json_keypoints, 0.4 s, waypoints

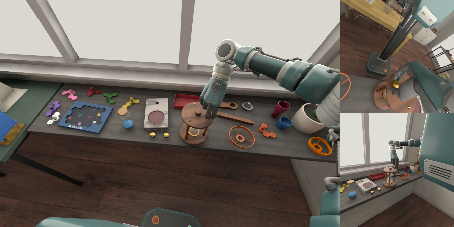R 502 -91 202, 1 -2 -100, -96 30 -2, 19, tips 15 30 124, 24 63 126, 6 64 126, -10 43 56, -22 42 51. Base. Camera 128 9 663, 59 11 -80, 18 -98 0
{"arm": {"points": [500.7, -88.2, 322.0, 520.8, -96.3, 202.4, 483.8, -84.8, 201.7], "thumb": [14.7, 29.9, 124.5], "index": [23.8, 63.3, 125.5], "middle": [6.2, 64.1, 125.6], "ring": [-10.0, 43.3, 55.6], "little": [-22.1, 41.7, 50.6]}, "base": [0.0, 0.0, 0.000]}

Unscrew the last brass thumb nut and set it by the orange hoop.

{"arm": {"points": [499.9, -87.5, 328.0, 512.0, -93.6, 208.2, 489.4, -86.5, 207.9], "thumb": [13.8, 41.2, 121.5], "index": [22.9, 58.5, 124.2], "middle": [6.1, 59.7, 123.9], "ring": [-10.3, 42.7, 55.9], "little": [-21.6, 41.8, 51.0]}, "base": [-0.1, 0.1, 0.000]}
